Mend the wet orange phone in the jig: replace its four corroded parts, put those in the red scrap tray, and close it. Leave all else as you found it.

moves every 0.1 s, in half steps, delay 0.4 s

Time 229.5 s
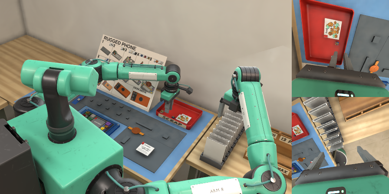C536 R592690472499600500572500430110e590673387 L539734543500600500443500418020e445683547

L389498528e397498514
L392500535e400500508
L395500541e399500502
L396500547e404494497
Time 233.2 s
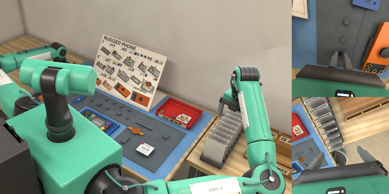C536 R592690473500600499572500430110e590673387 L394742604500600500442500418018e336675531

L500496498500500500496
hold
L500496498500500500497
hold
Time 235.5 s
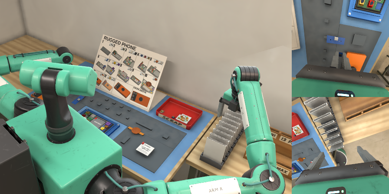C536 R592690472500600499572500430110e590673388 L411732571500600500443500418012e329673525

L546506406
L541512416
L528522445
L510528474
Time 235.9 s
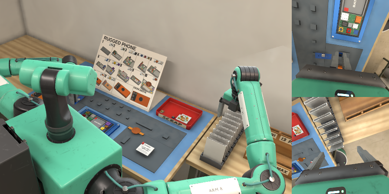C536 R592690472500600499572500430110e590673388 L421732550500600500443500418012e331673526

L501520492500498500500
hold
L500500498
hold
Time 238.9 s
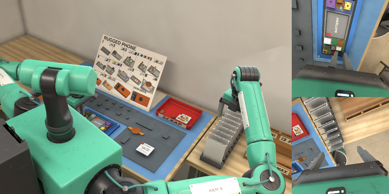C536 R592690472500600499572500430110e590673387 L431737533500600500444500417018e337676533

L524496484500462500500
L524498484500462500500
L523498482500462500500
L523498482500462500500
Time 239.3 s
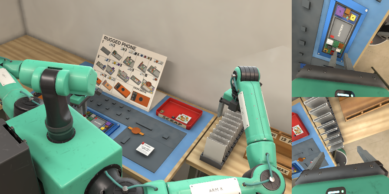C536 R592690472500600499572500430110e590673387 L435733530501600500464500407022e341677535

L523498482500462500500
L525498482500462500504
L526498484500462500500
L524498484500462500497e535506519
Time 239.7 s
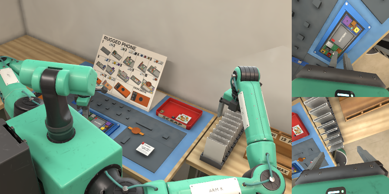C536 R592690472500600499572500430110e590673387 L439733527500600500488500401019e346678539

L523498482500462500500e535502519
L523498482500462500500
L523498482500460500500
L524498484500460500500
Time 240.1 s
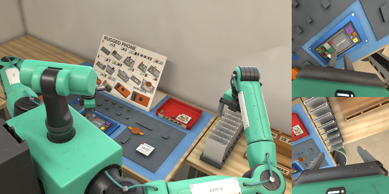C536 R592690472500600499572500430110e590673387 L445733524500600500520500402023e353681544

L524498484500462500500
L523500482500462500505
L523500482500462500500
L522500484502464500496
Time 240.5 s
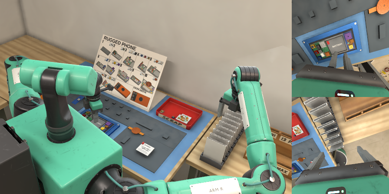C536 R592690472500600499572500430110e590673387 L451733520500600500548500412020e361681547

L518502487502464500500
L514508488500470500500
L511518490500482500500
L509522493
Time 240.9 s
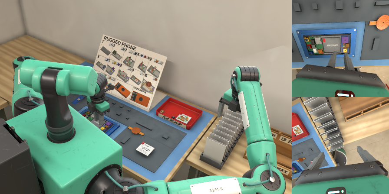C536 R592690472500600499572500430110e590673387 L456733517500600500571500429024e368683550

L505514495
L502504498500500498500
hold
L498498498
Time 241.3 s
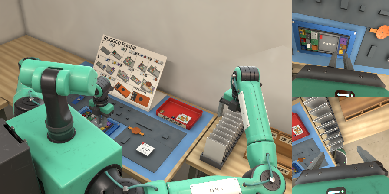C536 R592690472500600499572500430110e590673387 L459736515500600500582500443021e373686552

hold
hold
hold
L498504498
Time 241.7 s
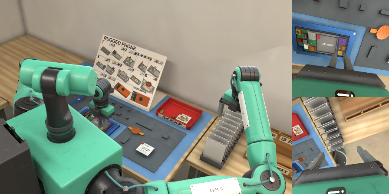C536 R592690472500600499572500430110e590673387 L460738515500600500582500443021e374687552

L498510498
L498514498
L500516498
L500510498
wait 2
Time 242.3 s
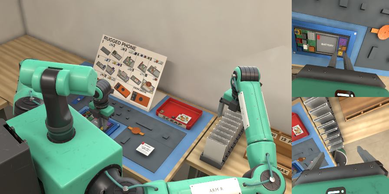C536 R592690472500600499572500430110e590673387 L459739515500600500582500443021e374687552

L500500498500500500494
hold
L500498498500500500494
hold
hold
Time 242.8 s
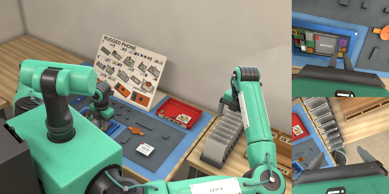C536 R592690472500600499572500430110e590673387 L459741515500600500582500443021e373688552

hold
L500498498500496500500e504494501
L500496498500488500500
L500494498500488500500
hold
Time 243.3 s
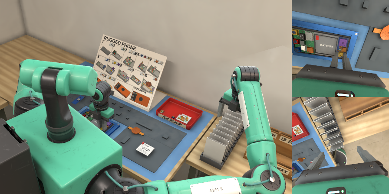C536 R592690472500600499572500430110e590673387 L459741515500600500582500443014e374688552

L500494498500504500500
L500494498500512500500
L500496498500512500500
L500498498
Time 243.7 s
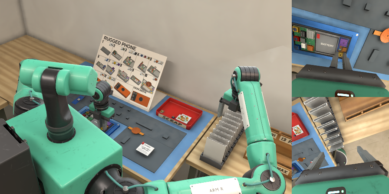C536 R592690472500600499572500430110e590673387 L459741515500600500586500449014e374687552

hold
hold
L500478500
L505462507
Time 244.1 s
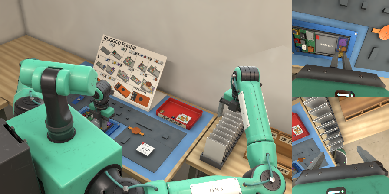C536 R592690472500600499572500430110e590673387 L459740515500600500582500443014e374687552

L521466533
L538482559
L548492573
L550500575
L543518568e529506506
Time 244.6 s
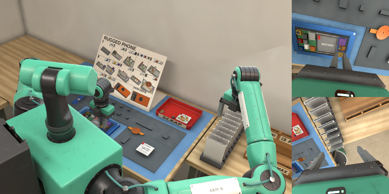C536 R592690472500600499572500430110e590673387 L460736516500600500582500443014e374686552

L535538555e523510504
L521546533e514516502
L508542513e510514500
L500528500e504510499
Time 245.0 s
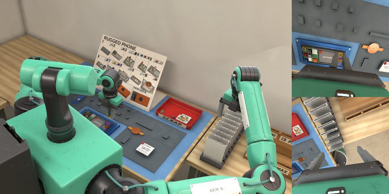C536 R592690472500600499572500430110e590673387 L469734530500600499582500443014e379686553

L498514498
L500506498
L500502498
hold
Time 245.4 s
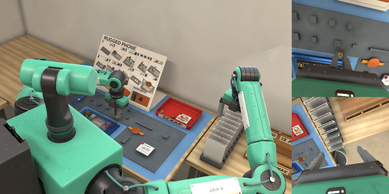C536 R592690472500600499572500430110e590673387 L475743538500600499582500443014e382688554

hold
L500500498500500500514
L500500498500500500508
hold
hold
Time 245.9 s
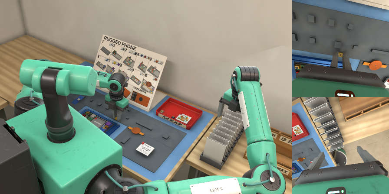C536 R592690472500600500572500430110e590673387 L475745538500600500582500443014e382689554

L497488496
L497470496
L492456485500500500503
L478450465
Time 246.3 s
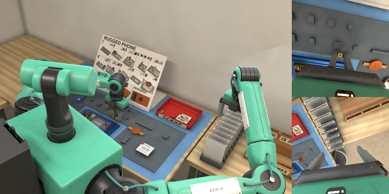C536 R592690472500600499572500430110e590673387 L475745538500600500582500443022e383689554

L465462447500500500503
L460482438
L465500447
L476510465500500500500
